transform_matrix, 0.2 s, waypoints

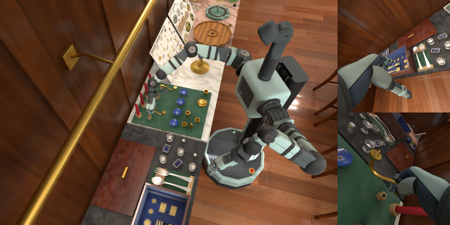R 635 -161 101, 1 0 -100, 50 87 0, 0, tips 13 40 103, 20 40 105, 4 36 101, -9 37 47. L 424 369 354, 0 0 -100, -100 -1 0, 81, tips 13 10 103, 18 -89 104, 3 -89 105, -11 -90 102. Base. Camera 711 687 1344, -12 -55 -83, -97 24 -2
right matrix: -0.866 0.499 0.009 0.635 0.499 0.866 0.000 -0.161 -0.008 0.005 -1.000 0.101; gripper: 0.000; thumb: 0.013 0.040 0.103; index: 0.020 0.040 0.105; middle: 0.004 0.036 0.101; ring: -0.009 0.037 0.047
left matrix: 0.005 -1.000 0.001 0.424 -1.000 -0.005 0.002 0.369 -0.002 -0.001 -1.000 0.354; gripper: 0.081; thumb: 0.013 0.010 0.103; index: 0.018 -0.089 0.104; middle: 0.003 -0.089 0.105; ring: -0.011 -0.090 0.102
base: 0.000 0.000 0.000

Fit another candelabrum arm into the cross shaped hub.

right matrix: -0.867 0.499 0.006 0.635 0.499 0.867 -0.001 -0.162 -0.005 0.002 -1.000 0.122; thumb: 0.016 0.066 0.088; index: 0.014 0.024 0.096; middle: 0.003 0.028 0.096; ring: -0.009 0.036 0.047
left matrix: 0.005 -1.000 0.002 0.424 -1.000 -0.005 0.002 0.369 -0.002 -0.002 -1.000 0.355
